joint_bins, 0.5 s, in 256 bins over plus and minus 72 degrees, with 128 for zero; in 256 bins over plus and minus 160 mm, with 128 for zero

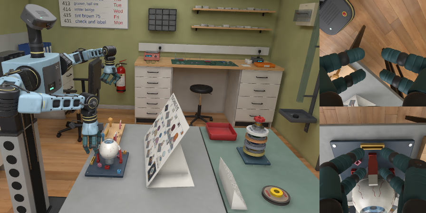R joints 105 74 -116 127 85 -76 -38, 385 -272 81, 4 1 -100, -1 100 1, 23, tips 19 -20 131, 19 19 131, -19 19 131, -19 -19 131. L joints 138 93 -123 131 -82 103 90, 335 343 202, 0 0 -100, 64 77 0, 20, tips 19 18 109, 19 -18 109, -19 -18 109, -19 18 109. Torso joints 727. Base. Camera 684 -1223 638, -1 94 -34, 100 3 3

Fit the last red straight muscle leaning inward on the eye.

132 132 132 133 132 121 129 54 128 128 128 128 128 128 128 129 128 128 127 128 128 128 128 128 128 128 128 46 128 128 128 128 128 128 128 128 128 128 128 128 128 128 128 128
